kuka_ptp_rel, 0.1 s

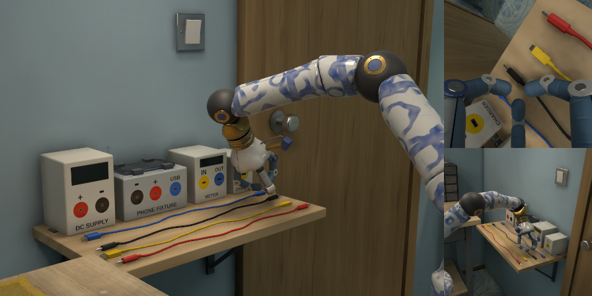R joints 24 45 48 78 -66 87 -62, 607 -105 36, 3 -58 -82, -6 81 -58, 19, tips 0 -18 133, 15 9 132, -15 9 132. Torso joints 383. Base. Camera -285 869 398, 72 -67 -20, -68 -73 0

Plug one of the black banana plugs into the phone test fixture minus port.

PTP_REL {A1 -0.22, A2 0.19, A3 -0.15, A4 -0.25, A5 0.00, A6 0.19, A7 0.16}
GRIP(18.9)
